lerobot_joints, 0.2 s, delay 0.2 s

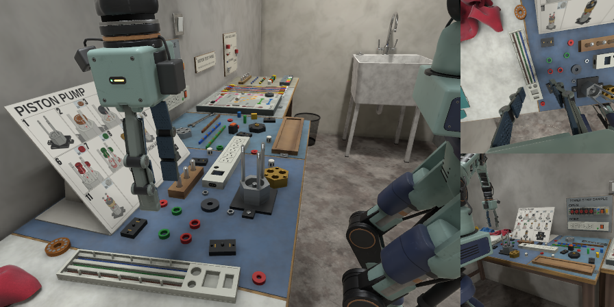R joints -36 54 17 66 -15 62 40, 471 444 164, -1 -1 -100, 24 -97 1, 64. Torso joints 362. Base. Camera 237 710 368, 37 -82 -44, -92 -40 -3
{"j1.pos": -36.4, "j2.pos": 54.5, "j3.pos": 16.5, "j4.pos": 66.3, "j5.pos": -15.3, "j6.pos": 62.3, "j7.pos": 39.9, "grip.pos": 46, "t1.pos": 361.7, "forward.pos": 0.0, "left.pos": 0.0, "turn_left.pos": 0.0}

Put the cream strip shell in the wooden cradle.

{"j1.pos": -37.7, "j2.pos": 58.1, "j3.pos": 16.1, "j4.pos": 63.4, "j5.pos": -15.6, "j6.pos": 60.8, "j7.pos": 40.4, "grip.pos": 46, "t1.pos": 361.7, "forward.pos": 0.0, "left.pos": 0.0, "turn_left.pos": 0.0}
